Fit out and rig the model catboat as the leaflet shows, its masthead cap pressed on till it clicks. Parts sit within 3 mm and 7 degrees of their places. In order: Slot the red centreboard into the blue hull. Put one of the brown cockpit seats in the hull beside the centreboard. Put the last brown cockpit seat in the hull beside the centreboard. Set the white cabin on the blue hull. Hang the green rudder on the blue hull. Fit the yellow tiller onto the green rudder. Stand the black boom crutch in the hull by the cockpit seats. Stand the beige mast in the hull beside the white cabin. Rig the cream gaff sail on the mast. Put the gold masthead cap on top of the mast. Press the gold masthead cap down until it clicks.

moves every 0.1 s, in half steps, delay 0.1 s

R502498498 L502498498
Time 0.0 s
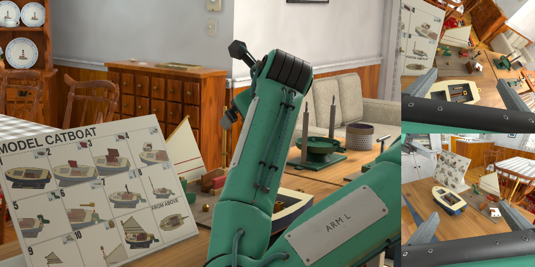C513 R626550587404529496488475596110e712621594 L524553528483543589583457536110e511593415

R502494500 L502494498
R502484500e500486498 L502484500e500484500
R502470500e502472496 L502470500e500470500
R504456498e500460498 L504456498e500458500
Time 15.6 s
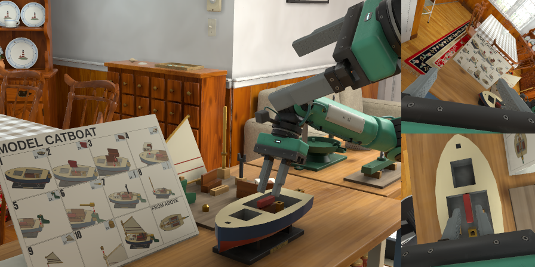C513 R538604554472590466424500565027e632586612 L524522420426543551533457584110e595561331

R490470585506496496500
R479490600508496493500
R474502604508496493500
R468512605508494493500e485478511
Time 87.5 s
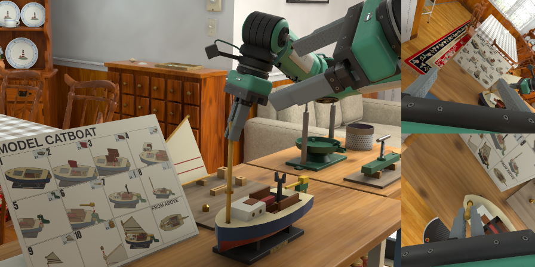C513 R515568526472596490467500594009e579547603 L524522420426543551533457584110e595562331

R504532502
R504524502500500500515
R502512502
R502502502
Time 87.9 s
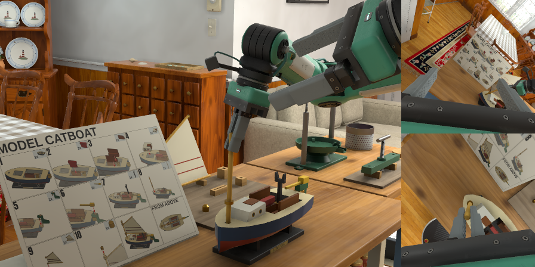C513 R515574526472596491467500594024e581550603 L524522420426543551533457584110e595562331

hold
R504496502
R506478504
R510458503
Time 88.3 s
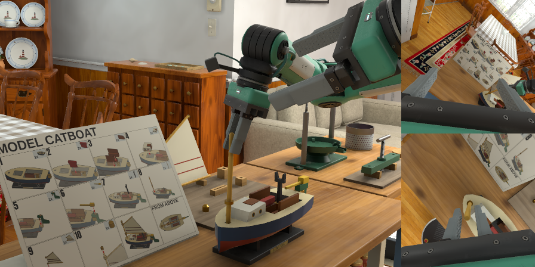C513 R515573526472596491467500594024e581550604 L524522420426543551533457584110e595562331

R516438505
R519428511
R512434525498496502500
R503452544498494502503
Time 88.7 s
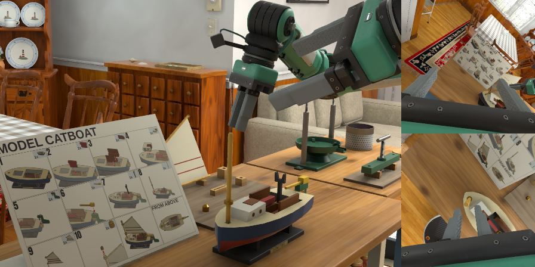C513 R518560527472595490466500594024e579545604 L524522420426543551533457584110e595562331

R493474571500492500500
R483490592500488500500
R476504602500486500500
R472512604500486502500
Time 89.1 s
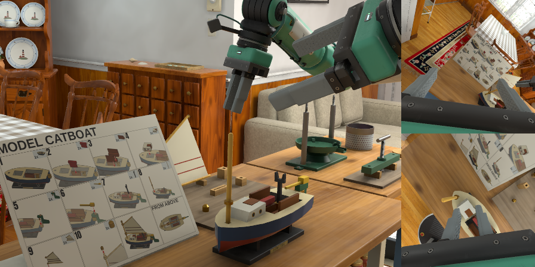C513 R515556542472595488459500591027e586541612 L524522420426543551533457584110e595562331

R470516605500484502500
R470520605500484502500
R468520603498484502500
R466522603498484502500
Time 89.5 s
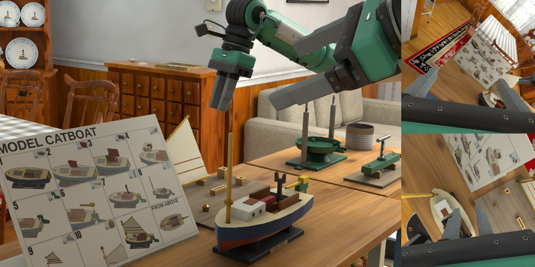C513 R508560564473595484449500586027e595541619 L525522420426543551533457584110e595562331

R465522601500482502500
R465522601500482502500
R465522601500482502500
R463524599500484502500
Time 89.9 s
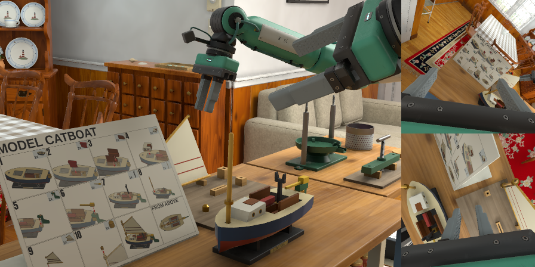C513 R500566588475595479437501578027e600541622 L525522420426543551533457584110e595562331

R463524599500484502500
R463524599500484502500
R463524597502486502500
R463524595502488500500
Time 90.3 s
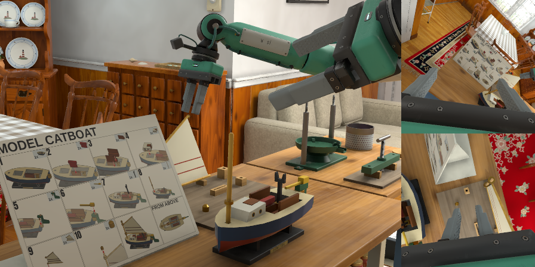C513 R493571607477594476430501571027e597540621 L525522420426543551533457584110e595562331

R468522581500490500500
R473522566500492502500
R481520542502494502500
R489518519
